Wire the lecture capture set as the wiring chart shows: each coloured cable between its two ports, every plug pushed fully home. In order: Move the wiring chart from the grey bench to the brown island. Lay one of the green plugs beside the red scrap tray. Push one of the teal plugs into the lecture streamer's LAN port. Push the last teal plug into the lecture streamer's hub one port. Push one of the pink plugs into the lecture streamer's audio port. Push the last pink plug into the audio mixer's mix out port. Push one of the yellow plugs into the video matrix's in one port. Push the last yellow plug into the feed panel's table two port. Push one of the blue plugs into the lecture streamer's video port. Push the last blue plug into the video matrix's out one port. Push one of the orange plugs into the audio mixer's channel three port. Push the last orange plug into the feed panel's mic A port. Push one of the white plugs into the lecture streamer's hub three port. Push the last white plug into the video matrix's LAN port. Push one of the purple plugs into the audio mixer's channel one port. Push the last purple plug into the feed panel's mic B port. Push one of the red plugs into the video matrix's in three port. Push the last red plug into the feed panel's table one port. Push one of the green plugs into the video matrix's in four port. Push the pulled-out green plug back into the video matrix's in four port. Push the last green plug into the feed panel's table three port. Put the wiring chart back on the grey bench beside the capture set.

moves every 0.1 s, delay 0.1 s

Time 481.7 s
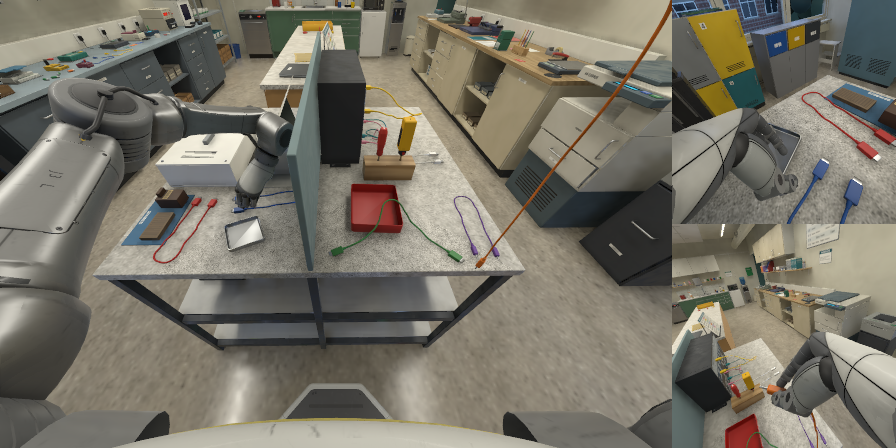C549 R585497340453574548572500570002t516535635i518558636m507548567r489547560e644503245 L433617384465591524533488594019t514474634i517425635m507453580r489456571e416538334 E500548

Rt505516495
Rt504516495
Rt504516495
Rt504516495
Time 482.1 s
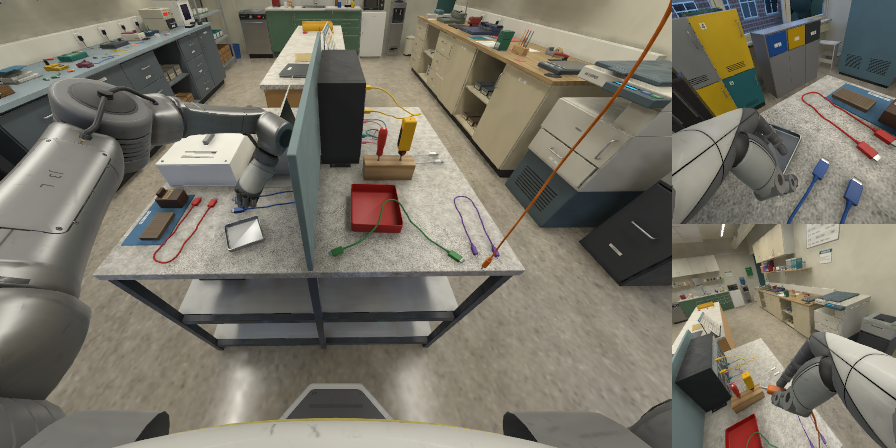C549 R585497340453574548572500570002t516535635i518557636m507548567r489547560e644503245 L433617384465591524533488594019t514474634i517425635m507453580r489456571e416538334 E500548

hold
hold
hold
hold
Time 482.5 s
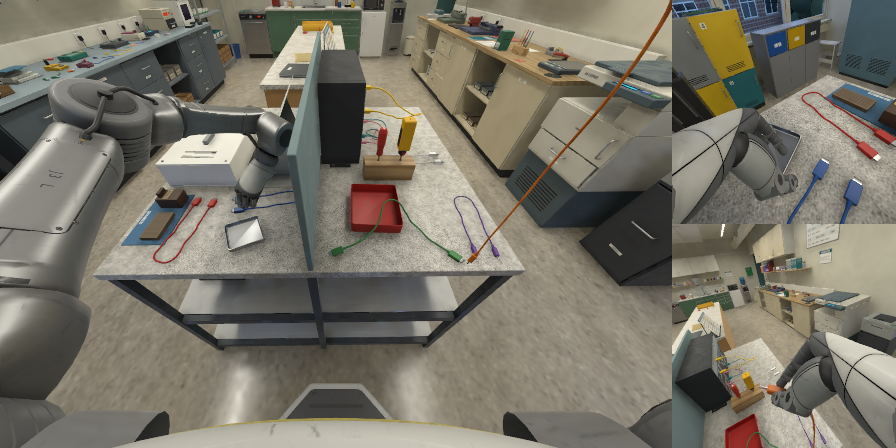C549 R585497340453574548572500570002t516535635i518557636m507548567r489547560e644503245 L433617384465591524533488594019t514474634i517425635m507453580r489456571e416538334 E500548

hold
hold
hold
hold
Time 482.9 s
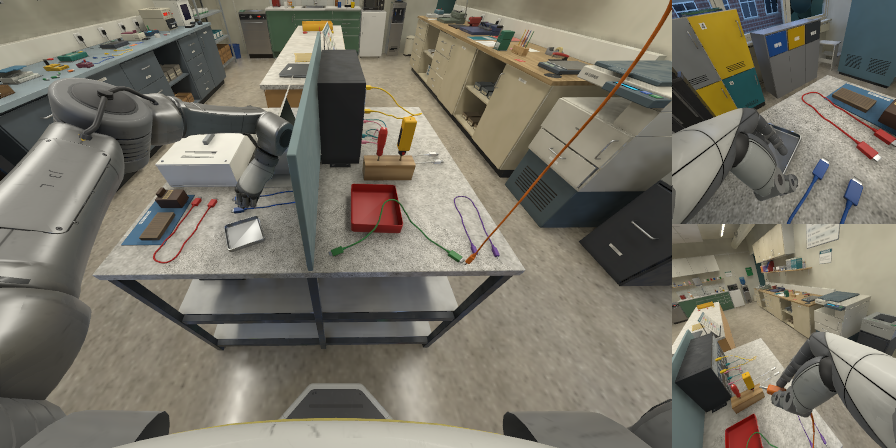C549 R585497340453574548572500570002t516535635i518557636m507548567r489547560e644503245 L433617384465591524533488594019t514474634i517425635m507453580r489456571e416538334 E500548

hold
hold
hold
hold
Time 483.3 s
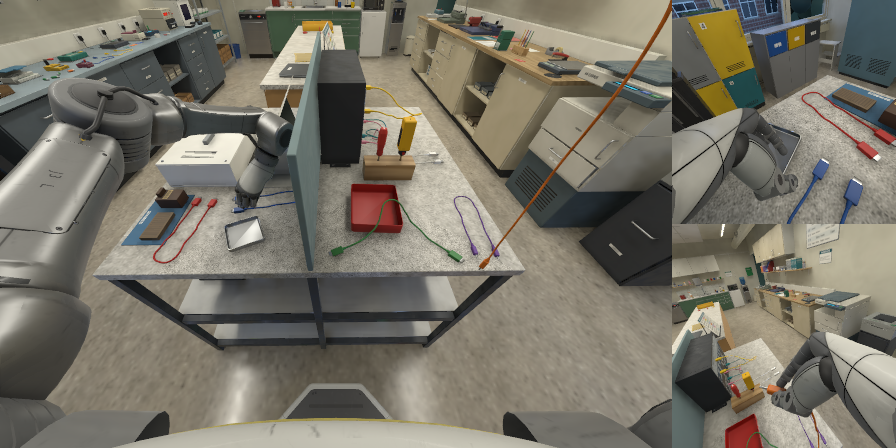C549 R585497340453574548572500570002t516535635i518557636m507548567r489547560e644503245 L433617384465591524533488594019t514474634i517425635m507453580r489456571e416538334 E500548

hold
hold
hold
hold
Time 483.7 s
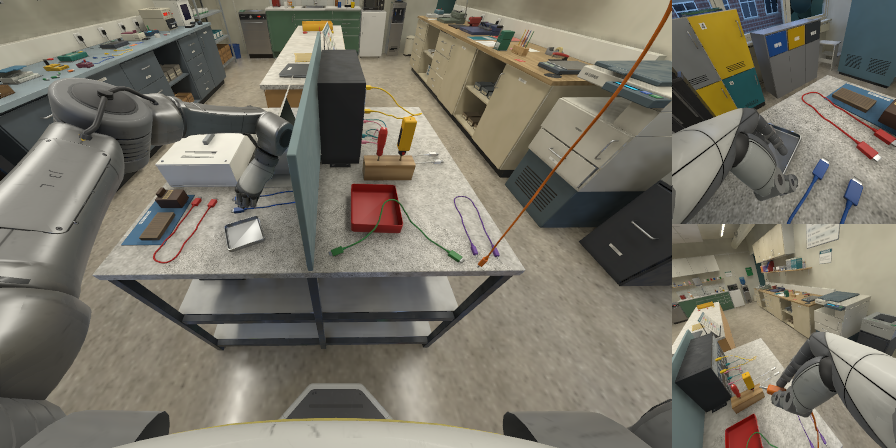C549 R585497340453574548572500570002t516535635i518557636m507548567r489547560e644503245 L433617384465591524533488594019t514474634i517425635m507453580r489456571e416538334 E500548

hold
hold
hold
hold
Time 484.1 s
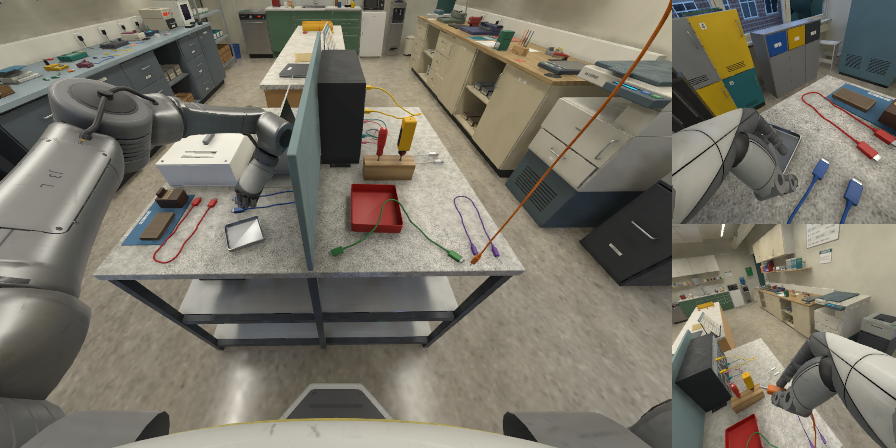C549 R585497340453574548572500570002t516535635i518557636m507548567r489547560e644503245 L433617384465591524533488594019t514474634i517425635m507453580r489456571e416538334 E500548

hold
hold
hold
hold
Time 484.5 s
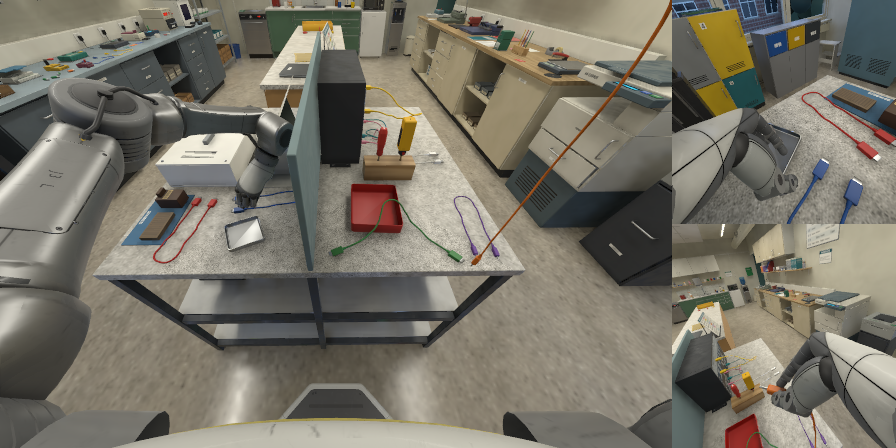C549 R585497340453574548572500570002t516535635i518557636m507548567r489547560e644503245 L433617384465591524533488594019t514474634i517425635m507453580r489456571e416538334 E500548

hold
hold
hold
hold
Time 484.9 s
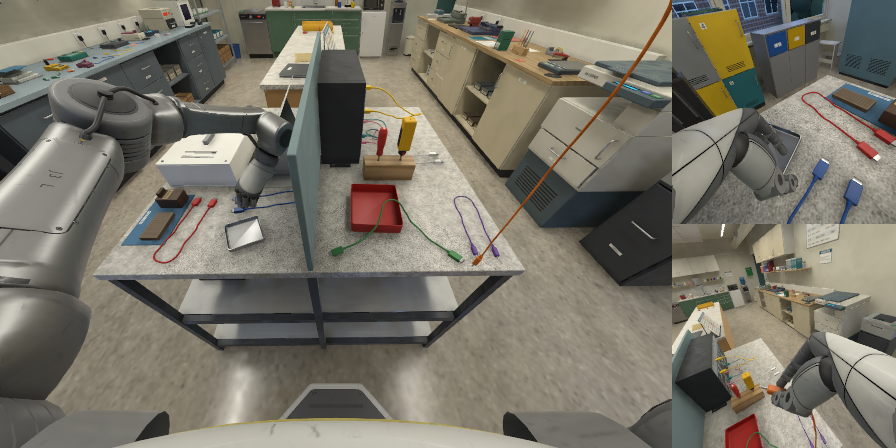C549 R585497340453574548572500570002t516535635i518557636m507548567r489547560e644503245 L433617384465591524533488594019t514474634i517425635m507453580r489456571e416538334 E500548

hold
L488505504500499500500
L478511508500498500500
L473516510501498500500
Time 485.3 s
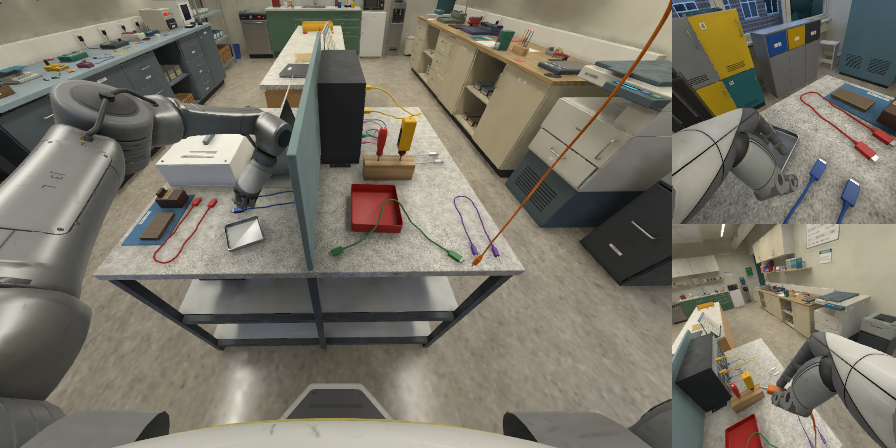C548 R585497340453574548572500570002t516535635i518557636m507548567r489547560e644503245 L429619386465591523532488594019t514474634i517425635m507453580r489456571e415540334 E500548

L476518509501498500500
L481518507
L486518505501499500500
L491516503
